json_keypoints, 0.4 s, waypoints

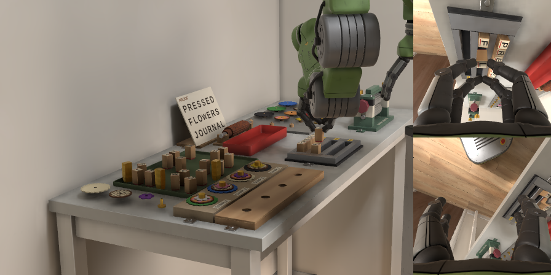R 341 -154 176, 0 0 -100, 34 94 0, 126, tips 18 -74 147, 18 74 147, -18 74 147, -18 -74 147. L 472 42 91, 24 -23 -94, 68 74 -1, 15, tips 18 15 146, 18 -17 146, -18 -4 146, -18 7 146. Base. Camera -1139 847 497, 93 -28 -24, -30 -95 -3
{"right": {"points": [340.7, -153.9, 296.1, 315.7, -222.6, 176.2, 366.0, -85.5, 176.1], "thumb": [18.4, -73.8, 146.7], "index": [18.4, 73.6, 146.7], "middle": [-18.4, 73.6, 146.7], "ring": [-18.4, -73.6, 146.7]}, "left": {"points": [442.3, 70.4, 203.7, 483.5, 55.4, 90.7, 459.7, 29.5, 90.9], "thumb": [18.4, 14.6, 146.2], "index": [18.4, -16.6, 146.0], "middle": [-18.4, -4.3, 145.8], "ring": [-18.4, 6.8, 145.8]}, "base": [0.0, 0.0, 0.000]}

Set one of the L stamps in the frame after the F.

{"right": {"points": [340.6, -154.0, 296.1, 315.6, -222.8, 176.2, 366.0, -85.6, 176.1]}, "left": {"points": [446.8, 71.3, 191.7, 480.9, 47.1, 78.8, 465.8, 33.6, 78.9], "thumb": [18.4, 6.8, 142.5], "index": [18.4, -4.6, 141.5], "middle": [-18.4, 7.7, 139.6], "ring": [-18.4, -4.4, 140.5]}, "base": [-0.1, -0.1, 0.000]}
